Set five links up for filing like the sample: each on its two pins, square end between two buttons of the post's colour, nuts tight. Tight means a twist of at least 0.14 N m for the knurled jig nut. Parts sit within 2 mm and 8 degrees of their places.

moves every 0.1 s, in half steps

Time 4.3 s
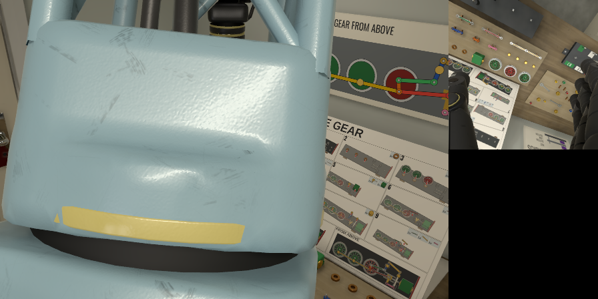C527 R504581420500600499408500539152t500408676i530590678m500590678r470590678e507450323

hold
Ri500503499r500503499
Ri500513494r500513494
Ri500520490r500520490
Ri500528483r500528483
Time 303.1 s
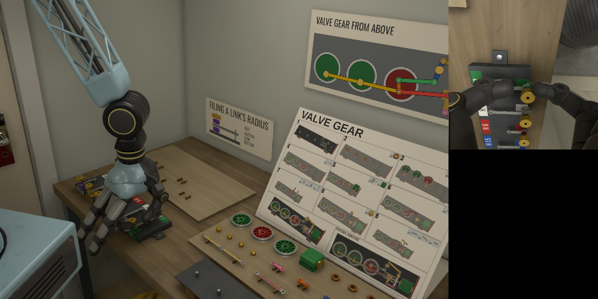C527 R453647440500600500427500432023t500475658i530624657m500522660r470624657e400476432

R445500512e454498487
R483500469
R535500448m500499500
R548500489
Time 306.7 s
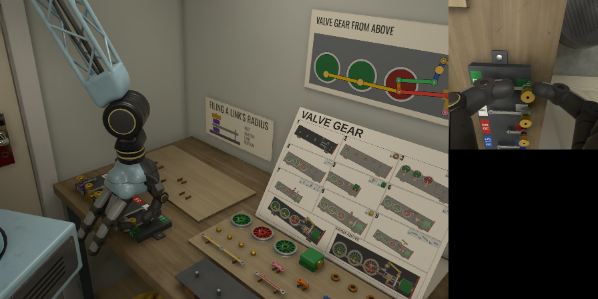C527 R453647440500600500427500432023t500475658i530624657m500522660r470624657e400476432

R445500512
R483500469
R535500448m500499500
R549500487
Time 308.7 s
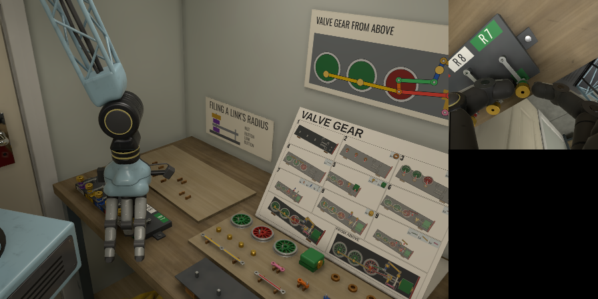C527 R450648441500600500507500400022t500476658i530624657m500522660r470624657e410471428

hold
R503500499
Rt500501500m500499500
Rt500504500m500495500
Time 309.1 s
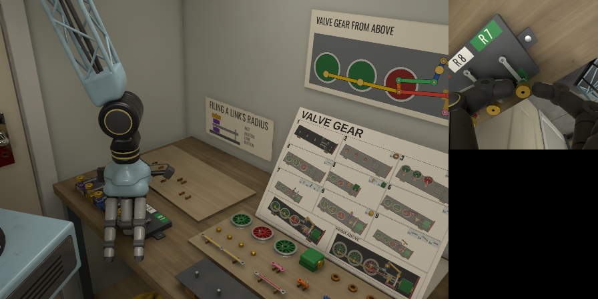C527 R450648441500600500506500400022t500476658i530624657m500521660r470624657e410471429

hold
Rt500504500m500495500
Rt500501499m500497499
Rt500506496i500496504m500489494r500495504
Rt500511493i500493506m500481489r500493506
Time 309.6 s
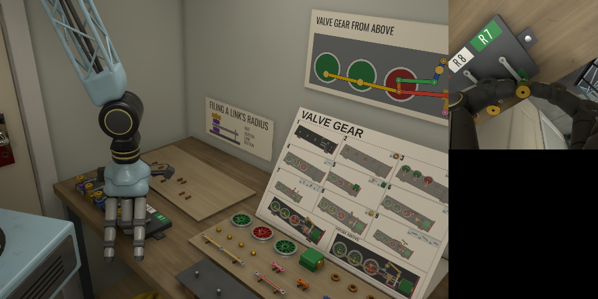C527 R451648441500600500506500400016t500479658i530624657m500518660r470624657e410471429

Rt500513493i500493506m500479488r500492506
Rt500513493i500492506m500479488r500492506
Rt500513493i500492506r500492506
Ri500492506r500492505
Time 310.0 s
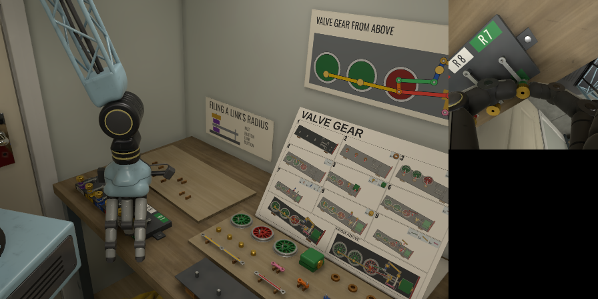C527 R451648441500600500506500400012t500480657i530614665m500516659r470614666e410471429

Rt500513493i500492505r500492505
Ri500492505r500492505
Ri500492505r500492505
R498500499500502500500i500492505r500492505
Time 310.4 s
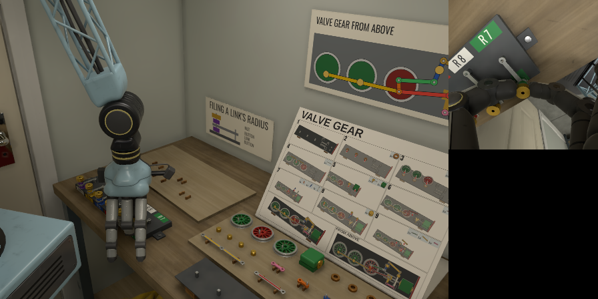C527 R451648441500600500506500400012t500480657i530606671m500516659r470605671e410471429

R498500499500506500500i500493504r500493504
R500498500500510500500
R500498500500518500500
R498500499500530500500
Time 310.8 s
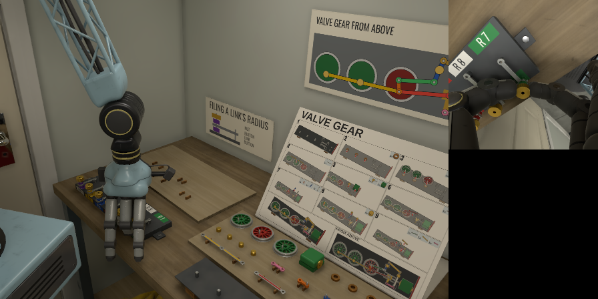C527 R451648441500600500501500400012t500480657i530598675m500516659r470598676e410471429

R498500499500544500500
R497498501500554500500
R497498501500558500500
R497500501498560499500e464512507
